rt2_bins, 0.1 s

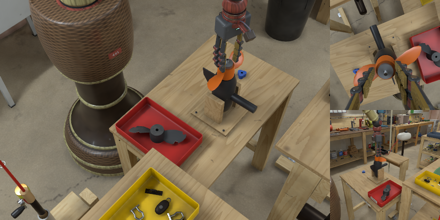R 636 149 278, 1 0 -100, -21 -98 0, 48. Camera 1144 -529 1162, -46 37 -81, 67 74 -4

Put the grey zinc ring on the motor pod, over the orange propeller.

0 128 128 133 128 128 128 163
